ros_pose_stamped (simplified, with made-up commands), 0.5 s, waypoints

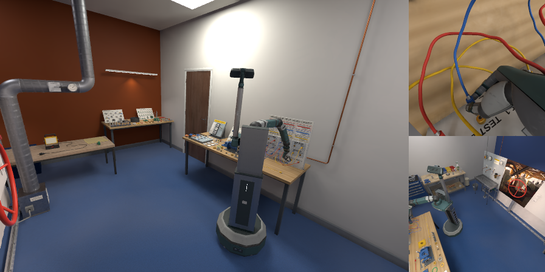R 505 -470 871, 4 -74 -67, 30 65 -70, 3, tips 15 34 125, 16 59 126, 6 45 62. Base. Camera -1689 20 1711, 92 27 -28, 29 -95 5
pose: {position: {x: 0.5048, y: -0.4702, z: 0.8711}, orientation: {x: 0.128, y: 0.905, z: -0.398, w: 0.080}}
gripper: {position: 0.0028}
thumb: {thumb_x: 0.0155, thumb_y: 0.0342, thumb_z: 0.1250}
index: {index_x: 0.0159, index_y: 0.0592, index_z: 0.1265}
middle: {middle_x: 0.0064, middle_y: 0.0448, middle_z: 0.0621}
base: {forward: 0.0000, left: 0.0000, turn_left: 0.000}

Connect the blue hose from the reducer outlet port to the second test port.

pose: {position: {x: 0.5153, y: -0.4760, z: 0.8723}, orientation: {x: 0.123, y: 0.906, z: -0.396, w: 0.078}}
gripper: {position: 0.0004}
thumb: {thumb_x: 0.0167, thumb_y: 0.0455, thumb_z: 0.1218}
index: {index_x: 0.0177, index_y: 0.0474, index_z: 0.1229}
middle: {middle_x: 0.0063, middle_y: 0.0448, middle_z: 0.0622}
base: {forward: 0.0002, left: 0.0000, turn_left: 0.000}
